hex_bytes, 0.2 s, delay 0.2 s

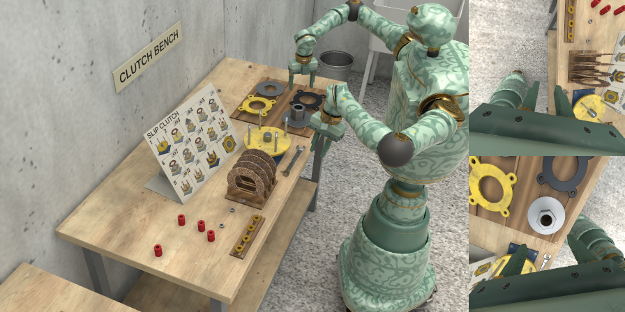R 276 1083 1796, 0 100 0, 98 0 18, 78. L 273 1020 1278, -21 98 -6, -78 -12 62, 30. Base. Camera 1273, 0 63 78, 100 1 0

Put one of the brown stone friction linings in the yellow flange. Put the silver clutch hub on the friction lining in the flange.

8468048E38127EE9B74A77ED8FC8AB69B931B62BA2800800800
